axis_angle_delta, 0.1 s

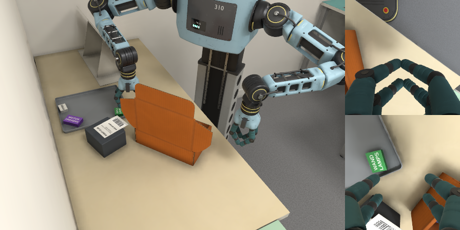R 362 -216 90, 0 1 -100, -53 85 1, 69, tips 19 -43 131, 19 43 131, -19 42 131, -19 -42 131. L 359 275 131, 0 0 -100, -1 100 0, 0, tips 18 4 130, 19 -9 131, -19 -5 131, -19 8 130. Base. Camera 1128 409 858, -67 -36 -65, -50 86 3

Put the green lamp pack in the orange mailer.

right position: 0.6 -6.3 -1.1; rotation: -0.04 -0.01 1.00 10.5; gripper: 6.9; thumb: 0.0 0.0 0.0; index: 0.0 0.0 0.0; middle: 0.0 0.0 0.0
left position: 0.0 0.0 0.0; thumb: 0.0 -0.2 0.0; index: 0.0 0.4 -0.2; middle: 0.0 0.4 -0.2; ring: 0.0 -0.4 -0.2
base: 0.0 0.0 0.0
